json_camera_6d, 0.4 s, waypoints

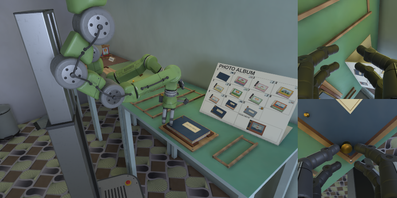R 98 110 1011, -3 88 47, -19 45 -87, 25, tips 18 -21 146, 18 20 147, -18 20 146, -18 -20 147. L 181 -59 1195, 71 60 37, 68 -71 -17, 30, tips 18 23 146, 18 -23 146, -18 -23 146, -18 23 147. Base. Camera 611, -5 -89 -46
{"right": {"position": [0.098, 0.110, 1.011], "rotation": [0.982, 0.115, -0.151, -0.187, 0.453, -0.872], "gripper": 0.025, "thumb": [0.018, -0.021, 0.146], "index": [0.018, 0.020, 0.147], "middle": [-0.018, 0.020, 0.146], "ring": [-0.018, -0.020, 0.147]}, "left": {"position": [0.181, -0.059, 1.195], "rotation": [-0.163, -0.368, 0.915, 0.680, -0.714, -0.166], "gripper": 0.030, "thumb": [0.018, 0.023, 0.146], "index": [0.018, -0.023, 0.146], "middle": [-0.018, -0.023, 0.146], "ring": [-0.018, 0.023, 0.147]}, "base": [0.000, 0.000, 0.000]}

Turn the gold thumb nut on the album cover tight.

{"right": {"position": [0.099, 0.114, 1.003], "rotation": [0.959, -0.094, 0.267, 0.282, 0.421, -0.862], "gripper": 0.002, "thumb": [0.018, -0.014, 0.146], "index": [0.018, 0.013, 0.147], "middle": [-0.018, 0.013, 0.147], "ring": [-0.018, -0.013, 0.147]}, "left": {"position": [0.181, -0.059, 1.195], "rotation": [-0.163, -0.367, 0.916, 0.679, -0.715, -0.166], "gripper": 0.031, "thumb": [0.018, 0.023, 0.146], "index": [0.018, -0.023, 0.147], "middle": [-0.018, -0.023, 0.146], "ring": [-0.018, 0.023, 0.147]}, "base": [0.000, 0.000, 0.000]}
